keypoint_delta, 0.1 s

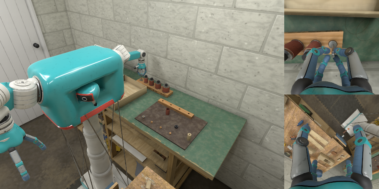R -369 446 303, -5 100 -7, 68 9 73, 126, tips 0 -73 123, 72 0 123, 0 72 123, -72 0 123. L -12 808 1483, 1 100 0, -100 1 -1, 16, tips 0 15 123, 14 0 123, 0 -14 123, -14 0 123. Base. Camera 901, -1 58 82, 100 1 0

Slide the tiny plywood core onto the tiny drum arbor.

R500500500 L508461481476500498525500499t500511501i512500500m500487500r488500500 B500500500
